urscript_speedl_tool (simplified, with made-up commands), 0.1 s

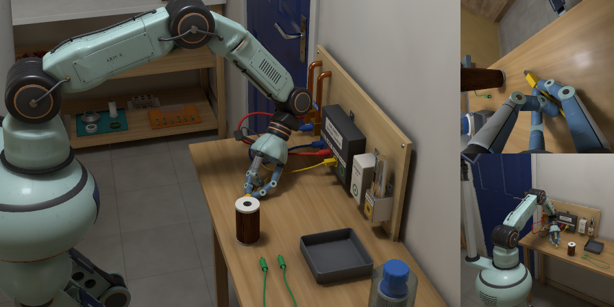R 28 900 1246, -44 71 -55, 44 71 55, 13, tips 0 26 111, 8 4 148, -9 4 148. Base. Camera 920, -2 53 85, 100 3 0

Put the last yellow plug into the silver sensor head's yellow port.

speedl(in_tool([0.000, -0.068, -0.071, 0.00, 0.00, 0.00]), a=5)
rq_move(237)
set_thumb([0.000, 0.000, 0.000])
set_index([-0.028, -0.016, -0.019])
set_middle([0.036, -0.016, -0.019])
set_base([0.000, 0.000, 0.00])
